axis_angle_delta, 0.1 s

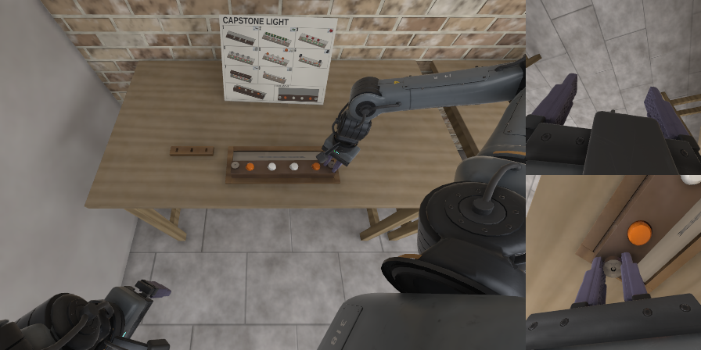R 250 -493 893, 0 0 -100, 100 -8 0, 24. L 340 121 1077, 0 0 -100, 20 -98 0, 94. Base. Head -52 63. Camera 199 -50 1564, 28 -36 -89, -79 -62 0

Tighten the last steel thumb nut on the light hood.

right position: 0.0 0.0 0.0; rotation: 0.00 0.00 -1.00 22.0; gripper: 0.0
left position: 0.0 0.0 0.0
base: 0.0 0.0 0.0
head: 0.1 0.0
